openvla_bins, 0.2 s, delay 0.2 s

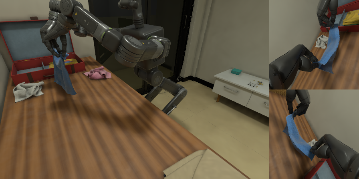R -469 -256 855, -1 86 51, -38 47 -80, 0, tips 11 48 123, 21 49 125, 4 65 124, -12 52 122, -28 55 109. L -362 -175 715, 0 87 49, 100 3 -4, 3, tips 15 -34 126, 21 -50 125, 4 -53 125, -12 -47 121, -27 -49 109. Base. Camera 471, 0 -86 -51

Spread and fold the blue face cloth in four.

126 139 108 126 126 132 1 128 128 128 128 128 128 128 128 128 128 128 128 128 128 128 127 140 107 127 125 133 0 128 128 128 128 128 128 128 128 128 128 128 128 128 128 128 128 128 128
